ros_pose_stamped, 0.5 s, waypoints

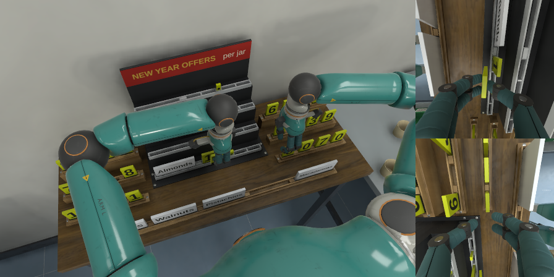R 421 -211 105, 2 0 -100, -100 0 -2, 24, tips 0 -21 145, 12 20 147, -12 20 147. L 439 -4 110, 10 1 -99, 99 -2 10, 3, tips 0 10 145, 12 -10 146, -12 -10 146. Base. Camera 56 124 803, 54 -14 -83, -31 -95 -4
right_pose: {position: {x: 0.4207, y: -0.2112, z: 0.1049}, orientation: {x: -0.706, y: 0.708, z: -0.009, w: 0.007}}
right_gripper: {position: 0.0236}
right_thumb: {thumb_x: 0.0000, thumb_y: -0.0208, thumb_z: 0.1454}
right_index: {index_x: 0.0115, index_y: 0.0199, index_z: 0.1469}
right_middle: {middle_x: -0.0115, middle_y: 0.0198, middle_z: 0.1468}
left_pose: {position: {x: 0.4391, y: -0.0041, z: 0.1100}, orientation: {x: 0.713, y: 0.699, z: 0.040, w: 0.034}}
left_gripper: {position: 0.0027}
left_thumb: {thumb_x: 0.0000, thumb_y: 0.0099, thumb_z: 0.1449}
left_index: {index_x: 0.0115, index_y: -0.0098, index_z: 0.1464}
left_middle: {middle_x: -0.0115, middle_y: -0.0101, middle_z: 0.1461}
base: {forward: 0.0000, left: 0.0000, turn_left: 0.000}

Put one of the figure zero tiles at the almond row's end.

right_pose: {position: {x: 0.4148, y: -0.2405, z: 0.0924}, orientation: {x: -0.707, y: 0.707, z: -0.008, w: 0.003}}
right_gripper: {position: 0.0240}
right_thumb: {thumb_x: 0.0000, thumb_y: -0.0209, thumb_z: 0.1453}
right_index: {index_x: 0.0115, index_y: 0.0201, index_z: 0.1468}
right_middle: {middle_x: -0.0115, middle_y: 0.0199, middle_z: 0.1467}
left_pose: {position: {x: 0.4547, y: -0.0292, z: 0.0979}, orientation: {x: 0.713, y: 0.699, z: 0.042, w: 0.037}}
left_gripper: {position: 0.0000}
left_thumb: {thumb_x: 0.0000, thumb_y: -0.0036, thumb_z: 0.1389}
left_index: {index_x: 0.0115, index_y: 0.0005, index_z: 0.1421}
left_middle: {middle_x: -0.0115, middle_y: -0.0005, middle_z: 0.1419}
base: {forward: -0.0005, left: 0.0005, turn_left: 0.000}
